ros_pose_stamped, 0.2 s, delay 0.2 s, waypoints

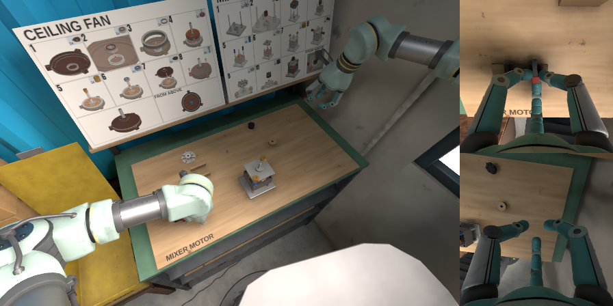R 667 -277 199, 23 11 -97, -17 -97 -15, 30, tips 0 -23 146, 20 11 147, -19 11 147. L 443 194 33, 25 6 -97, 67 -73 13, 11, tips 0 13 145, 13 -8 146, -11 -6 145. Base. Camera 186 146 683, 56 -13 -82, -24 -97 -1
right_pose: {position: {x: 0.6675, y: -0.2769, z: 0.1985}, orientation: {x: -0.988, y: 0.091, z: -0.109, w: 0.068}}
right_gripper: {position: 0.0295}
right_thumb: {thumb_x: 0.0000, thumb_y: -0.0228, thumb_z: 0.1462}
right_index: {index_x: 0.0201, index_y: 0.0114, index_z: 0.1466}
right_middle: {middle_x: -0.0194, middle_y: 0.0112, middle_z: 0.1465}
left_pose: {position: {x: 0.4431, y: 0.1940, z: 0.0330}, orientation: {x: 0.923, y: 0.364, z: 0.126, w: 0.019}}
left_gripper: {position: 0.0108}
left_thumb: {thumb_x: 0.0000, thumb_y: 0.0127, thumb_z: 0.1455}
left_index: {index_x: 0.0129, index_y: -0.0076, index_z: 0.1458}
left_middle: {middle_x: -0.0111, middle_y: -0.0057, middle_z: 0.1455}
base: {forward: 0.0000, left: 0.0000, turn_left: 0.000}

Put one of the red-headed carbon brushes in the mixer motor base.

right_pose: {position: {x: 0.6673, y: -0.2765, z: 0.1982}, orientation: {x: -0.987, y: 0.092, z: -0.108, w: 0.072}}
right_gripper: {position: 0.0298}
right_index: {index_x: 0.0193, index_y: 0.0111, index_z: 0.1467}
right_middle: {middle_x: -0.0195, middle_y: 0.0113, middle_z: 0.1465}
left_pose: {position: {x: 0.4433, y: 0.1945, z: 0.0506}, orientation: {x: 0.922, y: 0.364, z: 0.128, w: 0.017}}
left_gripper: {position: 0.0000}
left_thumb: {thumb_x: 0.0000, thumb_y: 0.0047, thumb_z: 0.1415}
left_index: {index_x: 0.0009, index_y: -0.0006, index_z: 0.1388}
left_middle: {middle_x: -0.0001, middle_y: -0.0007, middle_z: 0.1395}
base: {forward: 0.0000, left: 0.0004, turn_left: 0.000}
